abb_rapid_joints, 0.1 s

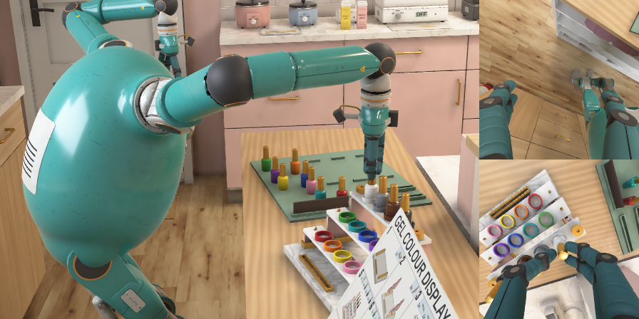R joints 80 119 -60 95 116 -87 -51, 387 -542 201, 3 7 -100, 62 78 8, 12, tips 0 -12 146, 12 17 147, -12 16 146. L joints 121 125 -75 143 -60 95 -44, 265 349 218, 0 0 -100, 0 -100 0, 126, tips 0 75 145, 12 -74 147, -12 -74 147. Torso joints 415. Base. Camera -430 -1718 750, 38 86 -34, 91 -42 -4
T_ROB_R: MoveAbsJ [80.4,119.1,-60.2,95.5,116.2,-86.5,-50.9], vmax, fine, tool0;
T_ROB_R: g_MoveTo 11.5;
T_ROB_R: Set_thumb [0.0,-12.4,146.0];
T_ROB_R: Set_index [11.5,16.7,147.2];
T_ROB_R: Set_middle [-11.5,15.7,146.5];
T_ROB_L: MoveAbsJ [121.0,124.7,-74.8,142.6,-60.4,95.4,-43.9], vmax, fine, tool0;
T_ROB_L: g_MoveTo 126.1;
T_ROB_L: Set_thumb [0.0,75.1,145.4];
T_ROB_L: Set_index [11.5,-74.1,146.5];
T_ROB_L: Set_middle [-11.5,-74.1,146.5];
Set_torso [415.0];
Set_base [0.0,0.0,0.0];

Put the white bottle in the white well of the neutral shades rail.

T_ROB_R: MoveAbsJ [81.1,118.9,-58.6,94.8,116.2,-88.9,-50.5], vmax, fine, tool0;
T_ROB_R: g_MoveTo 36.8;
T_ROB_R: Set_thumb [0.0,-26.0,145.0];
T_ROB_R: Set_index [11.5,28.6,146.2];
T_ROB_R: Set_middle [-11.5,28.7,146.5];
Set_base [0.1,0.2,0.0];
